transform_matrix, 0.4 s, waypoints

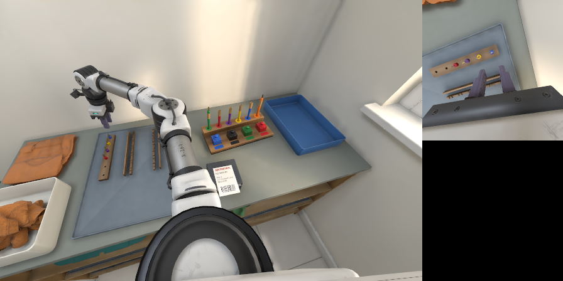R 799 422 943, 0 19 -98, 100 5 1, 28. Base. Camera 246 -5 1462, 62 -5 -78, -7 -100 0
matrix: -0.047 0.999 -0.003 0.799 0.981 0.047 0.189 0.422 0.189 0.006 -0.982 0.943; gripper: 0.028
base: 0.000 0.000 0.000

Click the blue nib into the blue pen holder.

matrix: -0.150 0.988 -0.019 0.799 0.967 0.151 0.205 0.457 0.205 0.012 -0.979 0.905
